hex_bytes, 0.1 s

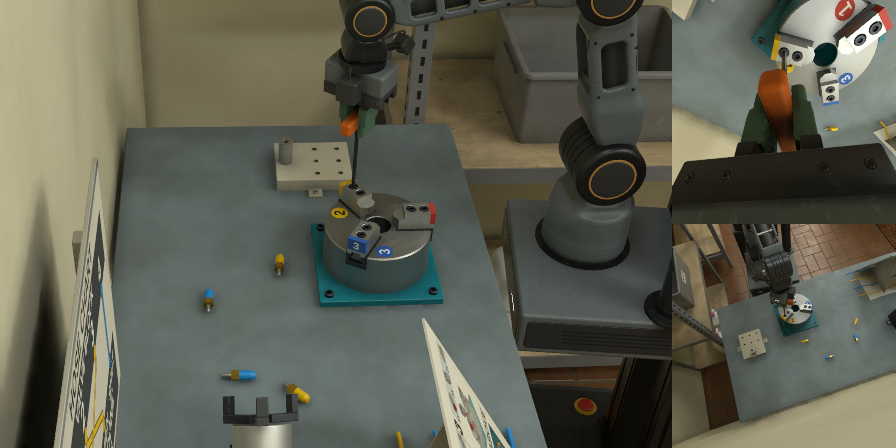R 76 929 1401, 0 100 0, 87 0 -50, 17. Base. Camera 1162, 3 63 78, 100 -5 0

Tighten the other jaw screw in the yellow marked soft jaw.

800800800800800800FF5800800800
